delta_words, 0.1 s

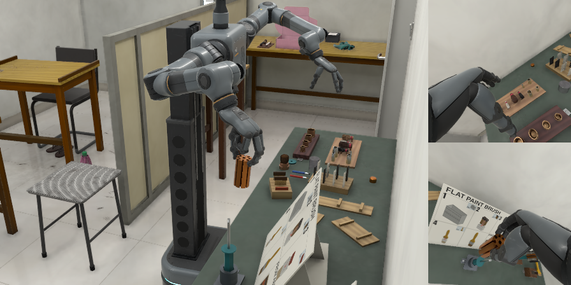R 73 522 1117, -7 100 -4, 79 4 -62, 34, tips 17 21 123, 26 71 124, 6 72 125, -14 42 57. L 482 600 1994, -7 99 -14, -89 0 45, 96, tips 17 13 122, 29 -106 123, 6 -107 125, -18 -107 121. Base. Camera 885, -1 39 92, 100 1 0

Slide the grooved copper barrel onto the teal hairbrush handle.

R left 26 down 13 near 31 cw 8 tipright 3 close 15t501513498i500494499m500492498r500499500 L right 0 B500500500
